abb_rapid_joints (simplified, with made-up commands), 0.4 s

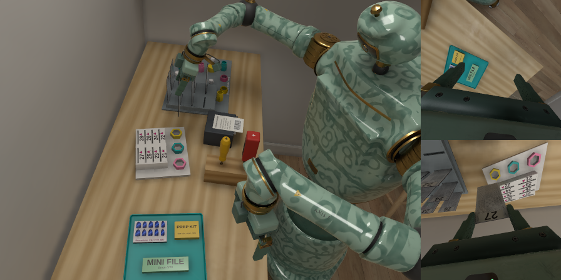R joints 105 63 -88 108 -137 106 -154, 535 -349 237, 32 -12 -94, 26 96 -3, 68. L joints 116 45 -95 94 142 -118 89, 521 245 278, 0 0 -100, 0 100 0, 110. Torso joints 285. Base. Camera 761 548 955, -26 -63 -73, -95 30 8
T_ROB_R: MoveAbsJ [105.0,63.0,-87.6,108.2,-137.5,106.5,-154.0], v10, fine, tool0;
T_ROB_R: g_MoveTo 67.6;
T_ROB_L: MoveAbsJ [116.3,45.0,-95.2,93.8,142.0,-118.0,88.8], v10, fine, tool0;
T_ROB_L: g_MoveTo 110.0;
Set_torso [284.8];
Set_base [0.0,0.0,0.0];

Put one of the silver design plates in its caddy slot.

T_ROB_R: MoveAbsJ [103.9,46.1,-88.3,89.8,-137.6,102.7,-156.9], v300, fine, tool0;
T_ROB_R: g_MoveTo 57.5;
Set_base [0.1,0.0,0.0];
